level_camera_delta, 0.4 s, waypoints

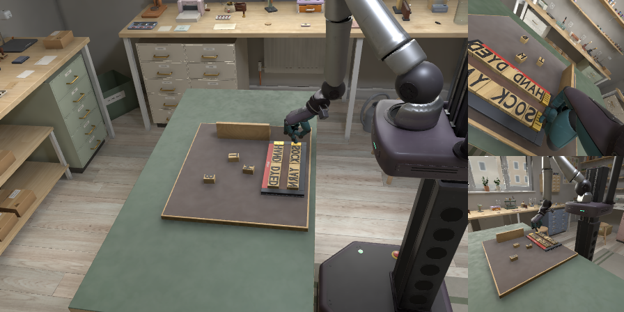R 160 844 1147, -2 100 0, -98 -2 17, 0, tips 21 44 80, 18 42 122, 6 44 74, -10 40 66, -23 39 60. Base. Camera 901, -4 62 79, 100 7 0

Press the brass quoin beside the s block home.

R507494497500500497500t500500500i498510504m501500500r500500500l500500500 B500500500
